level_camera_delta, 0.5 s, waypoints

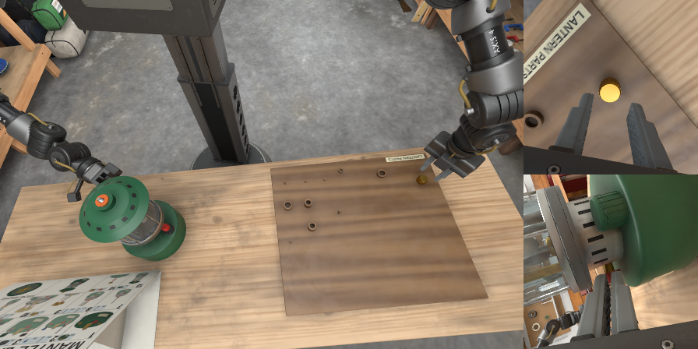R -397 632 252, 81 31 -50, -26 95 17, 4. L 437 660 324, 0 100 0, 63 0 -77, 35. Base. Camera 735, -6 89 45, 100 6 0

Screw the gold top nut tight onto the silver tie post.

R500500500500500500503 L498544500500500500506 B500500500
